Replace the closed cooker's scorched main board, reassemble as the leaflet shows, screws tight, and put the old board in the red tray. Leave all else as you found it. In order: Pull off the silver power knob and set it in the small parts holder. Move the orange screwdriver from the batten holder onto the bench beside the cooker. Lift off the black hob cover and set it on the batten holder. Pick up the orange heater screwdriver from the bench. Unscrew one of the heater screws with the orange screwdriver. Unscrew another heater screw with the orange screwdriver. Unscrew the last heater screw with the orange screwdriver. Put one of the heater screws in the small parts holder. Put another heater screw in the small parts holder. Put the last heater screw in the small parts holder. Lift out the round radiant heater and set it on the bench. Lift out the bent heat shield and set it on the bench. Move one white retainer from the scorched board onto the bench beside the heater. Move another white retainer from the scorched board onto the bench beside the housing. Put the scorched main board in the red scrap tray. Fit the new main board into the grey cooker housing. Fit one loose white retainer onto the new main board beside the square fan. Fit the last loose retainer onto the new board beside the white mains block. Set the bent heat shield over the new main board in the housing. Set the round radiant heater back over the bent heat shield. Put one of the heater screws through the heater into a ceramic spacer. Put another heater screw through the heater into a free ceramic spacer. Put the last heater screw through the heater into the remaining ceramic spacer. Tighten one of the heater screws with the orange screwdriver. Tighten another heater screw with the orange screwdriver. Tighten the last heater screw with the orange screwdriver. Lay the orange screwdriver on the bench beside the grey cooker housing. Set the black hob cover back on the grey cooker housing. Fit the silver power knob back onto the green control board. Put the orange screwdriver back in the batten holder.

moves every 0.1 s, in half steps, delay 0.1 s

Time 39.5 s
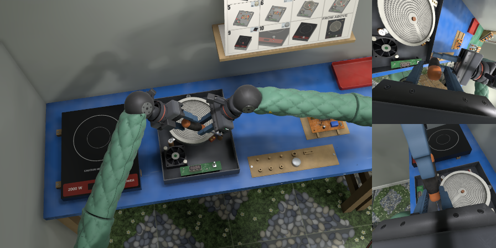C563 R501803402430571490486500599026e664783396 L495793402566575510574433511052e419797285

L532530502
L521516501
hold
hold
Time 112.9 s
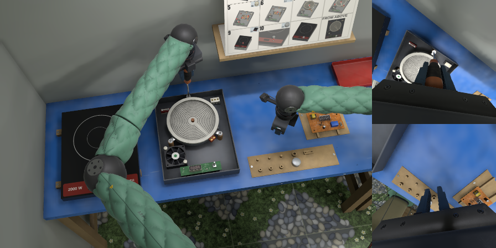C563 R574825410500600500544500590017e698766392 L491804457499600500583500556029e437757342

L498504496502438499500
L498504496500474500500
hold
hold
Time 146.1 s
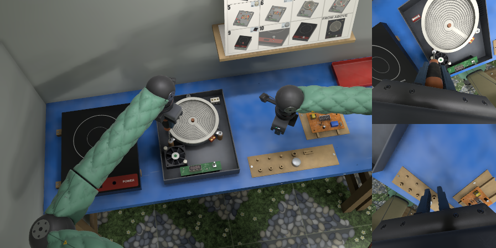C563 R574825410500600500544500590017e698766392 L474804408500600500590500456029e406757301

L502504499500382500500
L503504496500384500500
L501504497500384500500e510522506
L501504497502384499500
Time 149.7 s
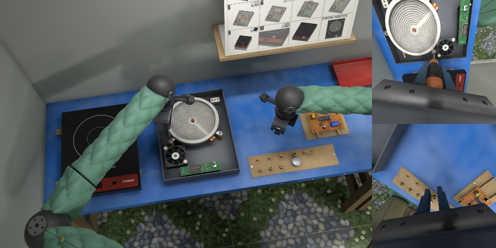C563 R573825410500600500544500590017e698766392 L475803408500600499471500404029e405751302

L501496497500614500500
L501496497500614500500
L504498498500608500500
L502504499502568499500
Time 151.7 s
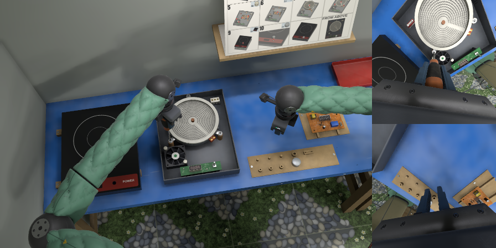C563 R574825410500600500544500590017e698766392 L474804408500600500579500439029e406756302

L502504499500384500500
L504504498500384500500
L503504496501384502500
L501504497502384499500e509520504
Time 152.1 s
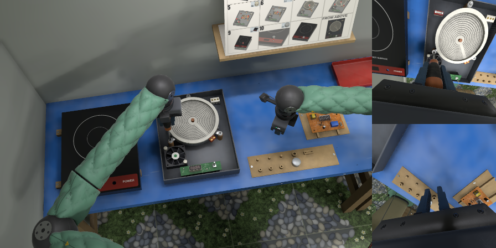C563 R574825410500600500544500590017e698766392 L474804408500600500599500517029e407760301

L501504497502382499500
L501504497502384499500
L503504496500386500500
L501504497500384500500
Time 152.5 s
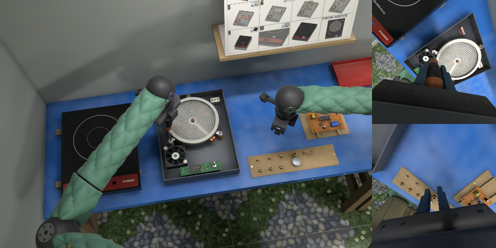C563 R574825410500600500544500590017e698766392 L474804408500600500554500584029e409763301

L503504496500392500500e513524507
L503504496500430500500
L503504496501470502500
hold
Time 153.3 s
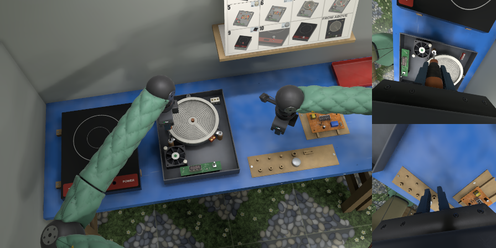C563 R574825410500600500544500590017e698766392 L474804408500600500485500599029e410767301

L501486497500516500500
L504490498500538500500
L504494498500570500500
L502496499502598499500
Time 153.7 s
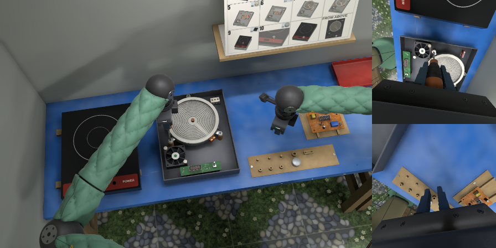C563 R573825410500600500544500590017e698766392 L474802408500600499498501600029e410766301

L502496499502608499500e498480510
L502496499500612500500
L502496499500612500500
L502498499500612500500
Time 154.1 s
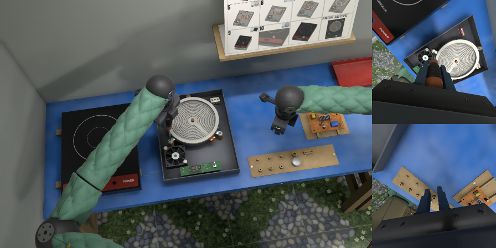C563 R574825410500600500544500590017e698766392 L474802408500600500567500574029e408762301

L502496499500612500500e502486513
L502496499500612500500
L504496498501614502500
L504496498501614502500e503486514
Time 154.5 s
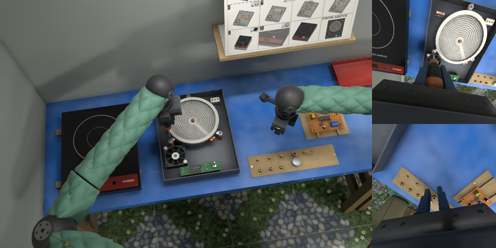C563 R573825410500600500544500590017e698766392 L474802408500600500600500501029e407759301

L504494498500612500500
L504496498500614500500
L504496498500614500500e502486513
L504496498500614500500
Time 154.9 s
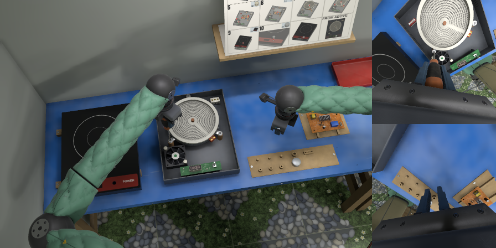C563 R573825410500600500544500590017e698766392 L474802408500600500568500427029e406755302

L502496499500614500500
L503496496500614500500
L503496496500612500500
L503496496500612500500e501484511
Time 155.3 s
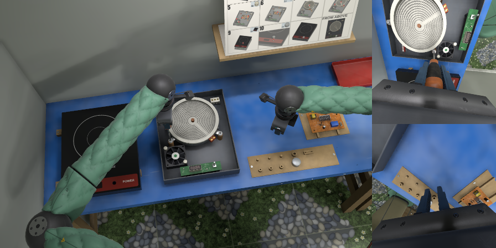C563 R573825410500600500544500590017e698766392 L475802408500600500492500400029e406752302

L501496497500614500500
L501494497500614500500
L501496497500614500500
L502498499502606499500
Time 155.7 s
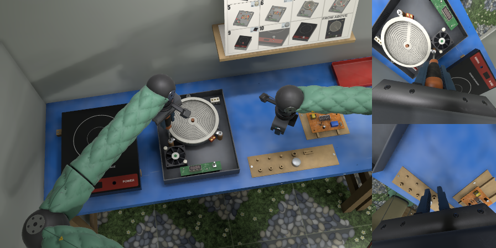C563 R574825410500600500544500590017e698766392 L475802408500600499421500438029e405749302

L502504499502570499500
L503510496500524500500
L503508496500486500500
L504504498500462500500
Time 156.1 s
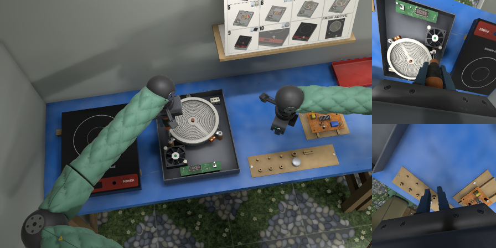C563 R573825410500600500544500590017e698766392 L474804408500600500401500484029e405748302

L502504499500434500500e508510512
L502504499500408500500
L502504499500394500500
L502504499500394500500
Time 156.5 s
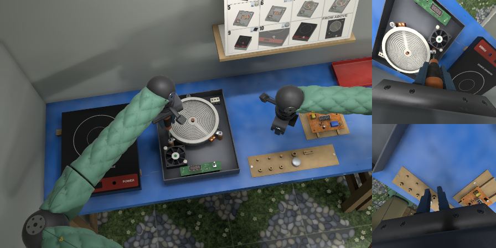C563 R574825410500600500544500590017e698766392 L474804408500600500417500444029e405749302

L502504499500394500500e510518511
L502504499500390500500
L502504499500394500500
L502504499502394499500e508518507
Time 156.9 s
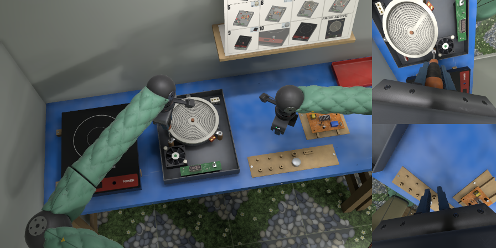C563 R574825410500600500544500590017e698766392 L474804408500600500479500402029e406752302

L502504499502394499500
L502504499500394500500
L502504499500390500500
L501504497500392500500
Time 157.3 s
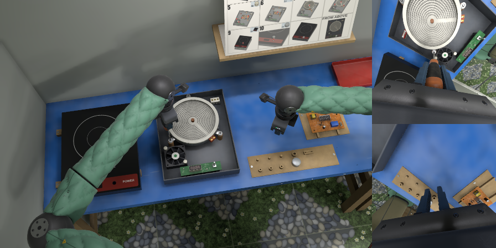C563 R574825410500600500544500590017e698766392 L474804408500600500553500415029e406755302

L503502496500392500500e507516505
L503502496500392500500
L503502496500392500500
L501502497500392500500
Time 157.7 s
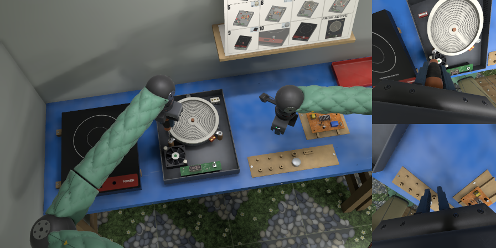C563 R574825410500600500544500590017e698766392 L474804408500600500597500475029e407758301

L502502499500394500500
L504502498500394500500
L503502496501392502500e511520508
L503502496500392500500
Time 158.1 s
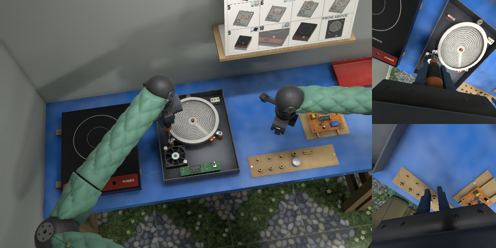C563 R574825410500600500544500590017e698766392 L474804408500600500587500549029e408762301

L501502497500392500500
L503502496500400500500
L503502496500434500500
L503502496500474500500
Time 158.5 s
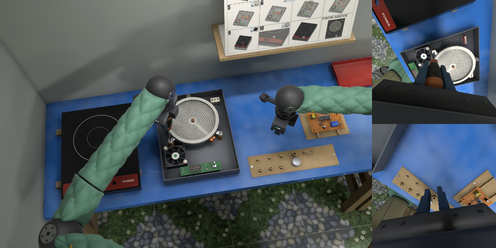C563 R574825410500600500544500590017e698766392 L474804408500600500531500595029e409766301

hold
L504502498500498500500
L502498499
L501472497
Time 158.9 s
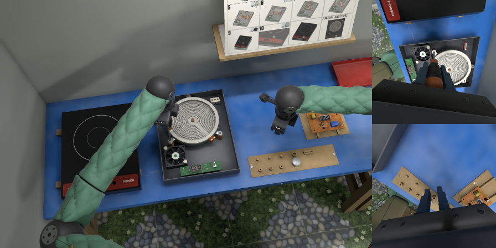C563 R574825410500600500544500590017e698766392 L474804408500600500520500598029e410767301

L498446496500502500500e498478514
L483442493500512500500
R498496496500502500497 L463460489500520500500
R473498500 L446478487500528500500
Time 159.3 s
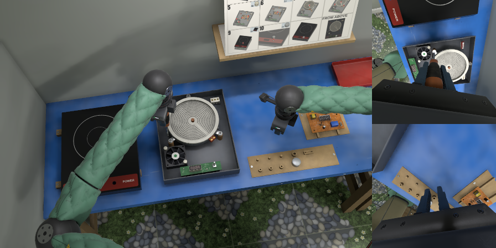C563 R573825410500600500544500590017e698766392 L471795407500600500525500597029e408763301

R444502504 L437490487500534500500
R420506507 L433496487500536500500
R410506508 L434496489500536500500
R405504508 L436494488501536502500
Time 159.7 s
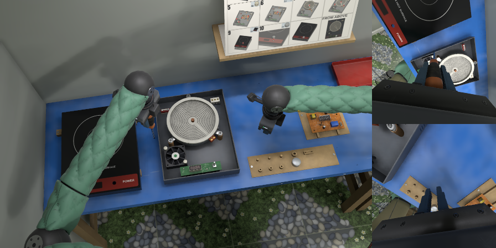C563 R561826411501600499545500589014e688768395 L458794405500600500548500588029e404759294

R407504507 L439494486501536502500
R409504506 L438492484500536500500
R406504505 L438492484500536500500e488484477
R404504506 L436494485500536500500e489482479
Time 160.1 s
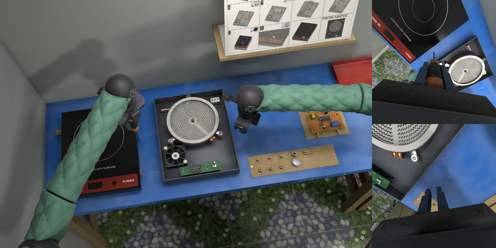C563 R541828413501600499545500589014e669771400 L444793403500600500569500572029e400755286

R410504508 L437494487500536500500
R431502506 L440494488500536500500
R450500503 L442492487501534502500
R476498501 L452492489501528502500
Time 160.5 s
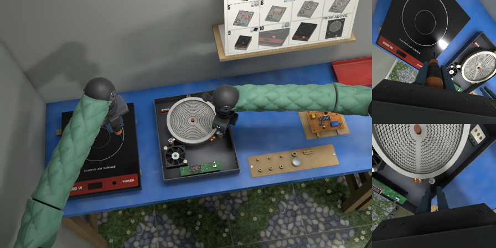C563 R523829414501600499545500589014e650772402 L430793400500600500586500551029e397751279

L469492491501520502500
L484494495500510500500
L496496497500504500500
hold
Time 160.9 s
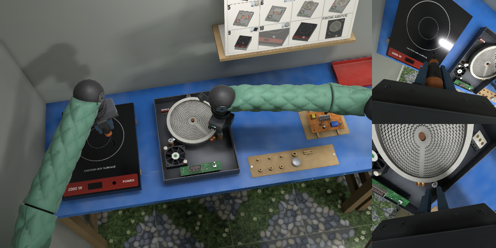C563 R521829414501600500545500589014e647772402 L424793399500600500591500540029e396749275

hold
L502496499
hold
R504496500
R506496499
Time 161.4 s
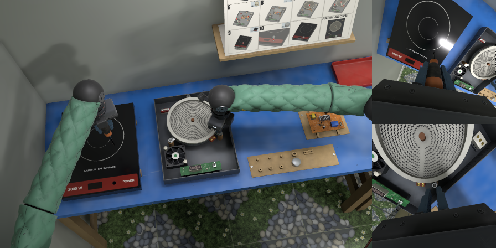C563 R521829414501600500545500589014e647772402 L424793399500600500592500540029e396749275

hold
hold
hold
R502518499
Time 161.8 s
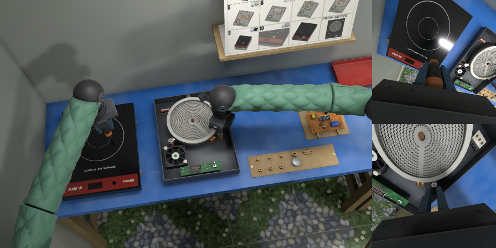C563 R521829414500600500545500589014e647772402 L424793399500600500592500540029e396749275

R503538501
R504542500
R502528499
R503516496
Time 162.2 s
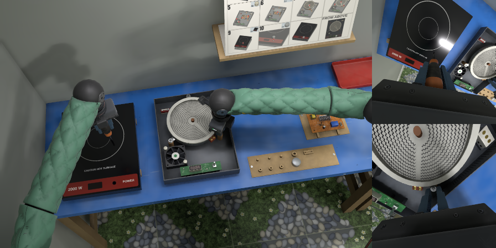C563 R522836415501600500545500589014e647775401 L424793399500600500592500540029e396749275

hold
hold
R502498499500500500495
hold
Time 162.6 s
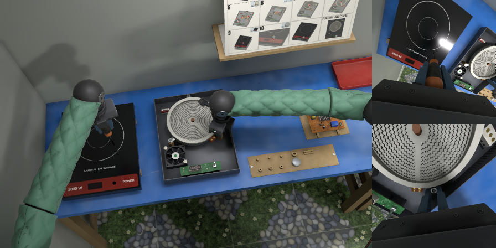C563 R522838414500600500545500589014e647776401 L424793399500600500592500540029e396749275

R502498499500500500496
R502498499500500500497
hold
hold
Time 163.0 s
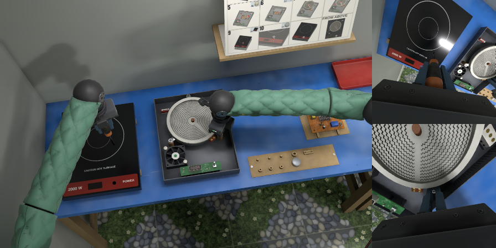C563 R521838415501600499545500589008e647776401 L424793399500600500592500540029e396749275

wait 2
R504466496501498502500
R511440490501496502500
R534444469500484500500
R558468446500472500500
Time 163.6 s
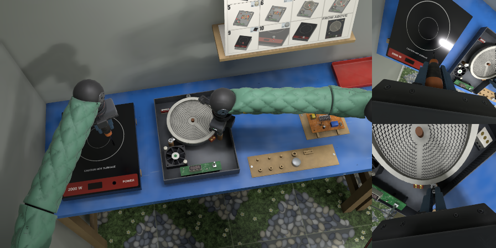C563 R522832414500600500544500590008e649774402 L424793399500600500592500540029e396749275

R573486432500466500500
R578496429500464500500
R581500425499462498500
R579498426499462498500
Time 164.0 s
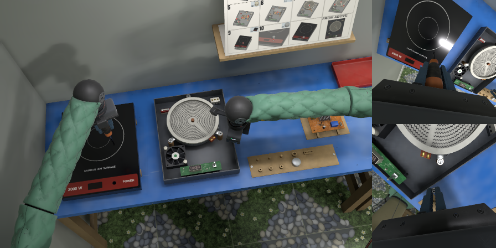C563 R536828401500600500522500597008e662771401 L424793399500600500592500540029e396749275

R579500426500462500500
R577506430500464500500
R562522442497470499500
R544540458497480499500
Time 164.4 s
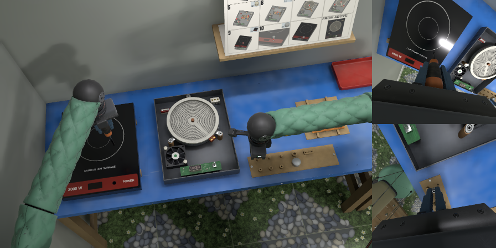C563 R552829387500600501496499600008e677770398 L424793399500600500592500540029e396750275

R522550478500488500500
R511548490
R504528498
hold
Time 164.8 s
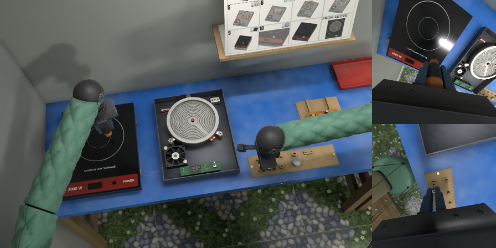C563 R557838381500600501485499599008e682774395 L424793399500600500592500540029e396750275

hold
hold
R504512498
R503526496
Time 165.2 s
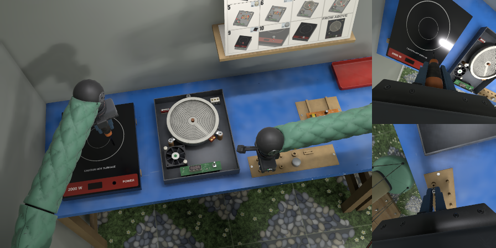C563 R557840381500600501485499599008e682774395 L424793399500600500592500540029e396750275

R503526496
R502516499
hold
R502500499
